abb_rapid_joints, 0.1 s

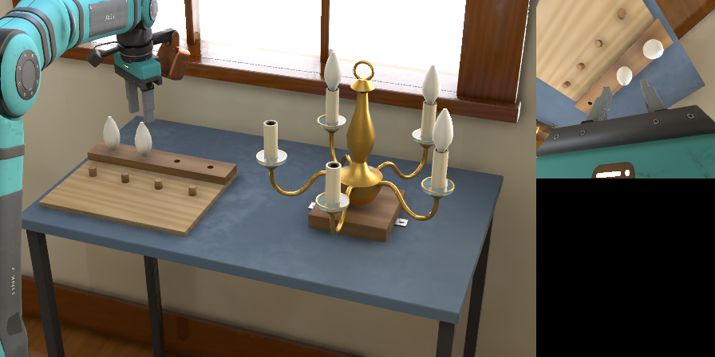R joints -6 14 90 0 76 40, 794 77 130, 0 1 -100, 56 83 1, 51. Base. Camera -699 -711 912, 82 28 -49, 32 -95 -1
MoveAbsJ [-5.9,14.2,89.6,0.3,75.7,39.8], vmax, fine, tool0;
g_MoveTo 50.5;
Set_base [0.0,0.0,0.0];

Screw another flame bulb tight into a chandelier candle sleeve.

MoveAbsJ [-5.9,14.4,90.7,0.3,74.4,39.8], vmax, fine, tool0;
